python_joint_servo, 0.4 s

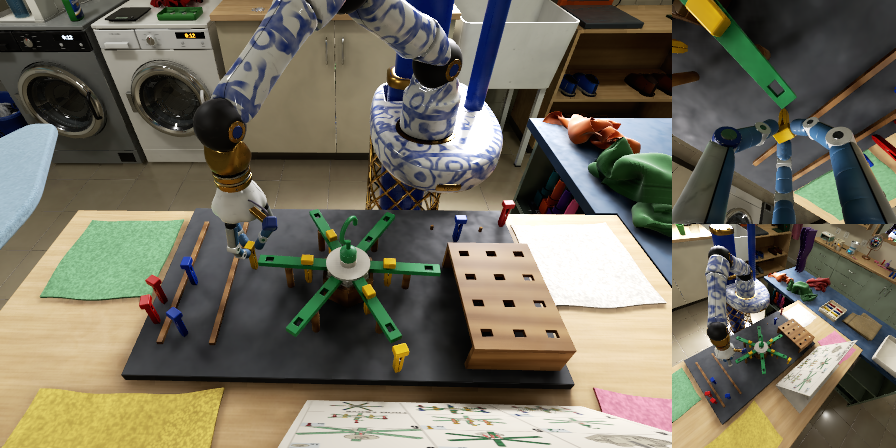R joints 55 48 18 74 -16 60 41, 467 -394 87, 0 0 -100, 26 -97 0, 17, tips 0 -16 147, 15 8 146, -14 8 147. Torso joints 531. Base. Camera 965 -214 614, -73 -2 -69, -2 100 -1
arm.servo_j([0.959, 0.842, 0.323, 1.294, -0.277, 1.050, 0.710])
arm.gripper.move(0.017)
arm.move_thumb(0.000, -0.016, 0.147)
arm.move_index(0.015, 0.008, 0.146)
arm.move_middle(-0.014, 0.008, 0.147)
torso.move(0.531)
base.move(0.000, 0.000, 0.000)

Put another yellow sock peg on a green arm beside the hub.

arm.servo_j([0.952, 0.775, 0.327, 1.242, -0.248, 1.163, 0.705])
arm.gripper.move(0.002)
arm.move_thumb(0.000, -0.011, 0.145)
arm.move_index(0.010, 0.006, 0.144)
arm.move_middle(-0.008, 0.003, 0.144)
